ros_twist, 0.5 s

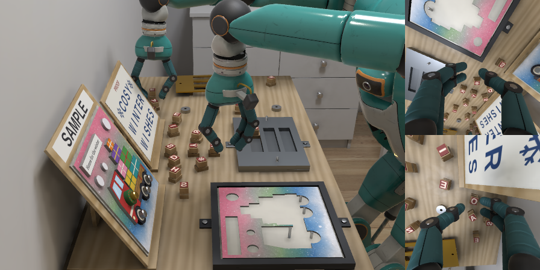R 669 -137 917, 8 12 -99, 99 -13 6, 27, tips 0 -23 146, 12 21 147, -12 22 146. L 561 209 955, 0 -1 -100, 98 22 0, 21, tips 0 20 146, 12 -18 146, -12 -19 147. Base. Camera 759 965 1408, -17 -86 -49, -98 20 -1

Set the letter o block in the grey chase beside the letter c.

right_twist: {linear: {x: 0.009, y: 0.004, z: -0.042}, angular: {x: 0.00, y: 0.00, z: 0.05}}
right_gripper: {position: 0.027}
right_thumb: {thumb_x: 0.000, thumb_y: 0.000, thumb_z: 0.000}
right_index: {index_x: 0.000, index_y: 0.000, index_z: 0.000}
right_middle: {middle_x: 0.000, middle_y: 0.000, middle_z: 0.000}
left_twist: {linear: {x: 0.000, y: 0.001, z: -0.001}, angular: {x: 0.00, y: 0.00, z: 0.00}}
left_gripper: {position: 0.021}
left_thumb: {thumb_x: 0.000, thumb_y: 0.000, thumb_z: 0.000}
left_index: {index_x: 0.000, index_y: 0.000, index_z: 0.000}
left_middle: {middle_x: 0.000, middle_y: 0.000, middle_z: 0.000}
cmd_vel: {linear: {x: 0.000, y: 0.000}, angular: {z: 0.000}}
